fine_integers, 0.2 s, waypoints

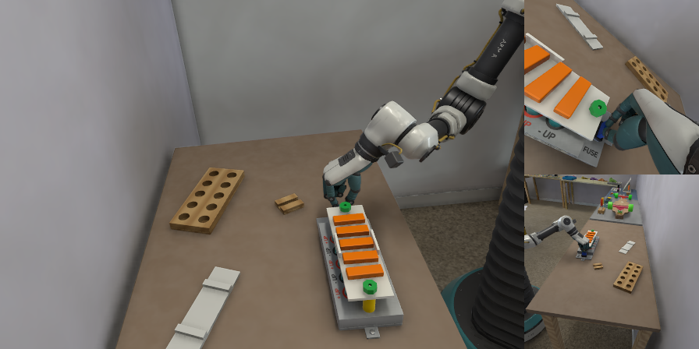R 474 -424 57, 0 0 -100, 62 -78 0, 0, tips 15 38 124, 16 54 125, 7 43 73, -9 40 64, -21 39 58. Base. Camera 1154 -41 667, -62 -56 -55, -62 78 -10
47416,-42368,5660,29637,10359,53,0,1526,3785,12402,1634,5393,12515,651,4303,7286,-943,4026,6422,-2127,3910,5835,0,0,0

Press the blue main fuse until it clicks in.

47241,-42339,4414,29674,10360,1,16,1545,3815,12384,1589,5575,12575,649,4326,7372,-1041,4026,6555,-2106,3920,5908,9,-1,1
